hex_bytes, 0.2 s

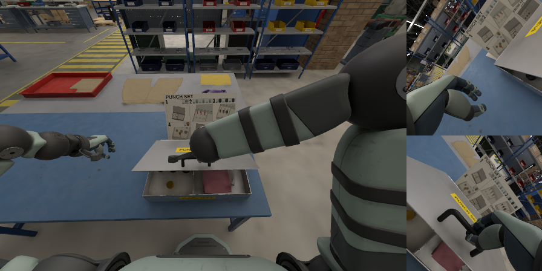R -11 443 266, 0 99 -13, -2 13 99, 0, tips 13 37 103, 19 44 104, 5 40 104, -8 35 47. L -365 443 296, -1 100 0, -1 0 -100, 16, tips 13 -25 104, 20 -53 105, 5 -54 106, -9 -34 55. Base. Head 0 49. Camera 685, 0 75 66, 100 0 0

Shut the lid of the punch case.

7FF74899987B801800FFF8147FE7FF80080080080080080080080C7F9800800800800800800CD3800800800800800800800800800800800800800800800800800
